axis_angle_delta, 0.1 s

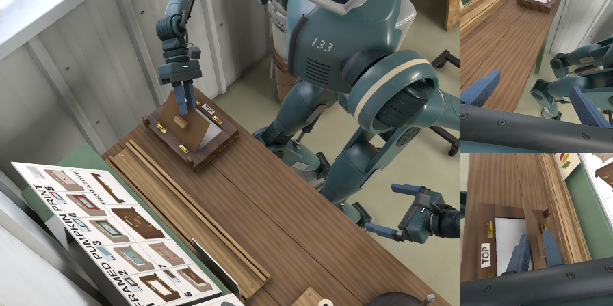R 383 -139 105, 27 77 -58, 77 19 61, 22. L 124 343 105, 38 -74 -56, -91 -41 -7, 110. Base. Camera 574 649 1307, -16 -45 -88, -87 49 -9

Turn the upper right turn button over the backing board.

right position: 0.0 0.0 0.0; rotation: 0.98 -0.13 -0.14 0.1; gripper: 2.6
left position: 0.0 0.0 0.0
